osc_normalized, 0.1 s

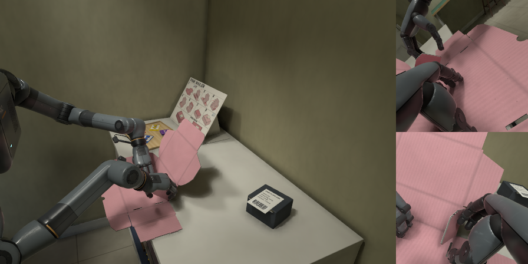R 547 -163 62, 11 37 -92, 99 -2 11, 45, tips 17 16 123, 26 77 125, 6 78 125, -15 77 121. L 522 13 16, 2 -3 -100, -2 100 -3, 96, tips 17 13 122, 29 -106 124, 6 -107 124, -18 -107 121. Base. Camera 327 -946 681, 39 82 -42, 91 -41 3

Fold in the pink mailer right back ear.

[0.005, 0.070, -0.030, 0.003, -0.048, -0.048, 0.05, 0.000, 0.000, 0.000, 0.000, 0.000, 0.000, 0.000, 0.000, 0.000, 0.000, 0.000, 0.000, 0.000, 0.000, 0.000, 0.000, 0.000, 0.000, -1.00, 0.000, 0.000, 0.000, 0.000, 0.000, 0.000, 0.000, 0.000, 0.000, 0.000, 0.000, 0.000, 0.000, 0.000, 0.000]
